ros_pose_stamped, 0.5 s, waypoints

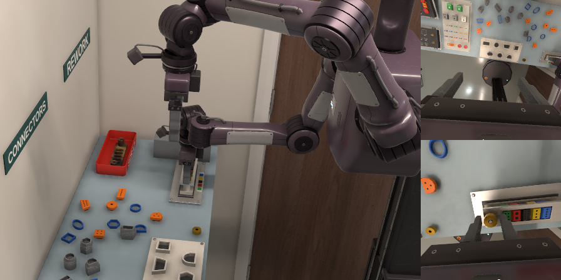R 477 -310 75, 0 0 -100, -7 -100 0, 36. L 508 154 522, 0 0 -100, 0 -100 0, 110. Base. Camera 477 1272 1138, -3 -86 -51, -100 0 7
right_pose: {position: {x: 0.4768, y: -0.3098, z: 0.0748}, orientation: {x: 0.999, y: -0.037, z: -0.001, w: 0.000}}
right_gripper: {position: 0.0362}
left_pose: {position: {x: 0.5079, y: 0.1538, z: 0.5215}, orientation: {x: 1.000, y: -0.001, z: 0.000, w: 0.000}}
left_gripper: {position: 0.1100}
base: {forward: 0.0000, left: 0.0000, turn_left: 0.000}

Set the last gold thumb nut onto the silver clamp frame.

right_pose: {position: {x: 0.4720, y: -0.2898, z: 0.1024}, orientation: {x: 0.950, y: 0.312, z: 0.000, w: -0.003}}
left_pose: {position: {x: 0.5075, y: 0.1531, z: 0.5217}, orientation: {x: 1.000, y: -0.001, z: 0.000, w: 0.000}}
base: {forward: -0.0002, left: 0.0001, turn_left: 0.000}
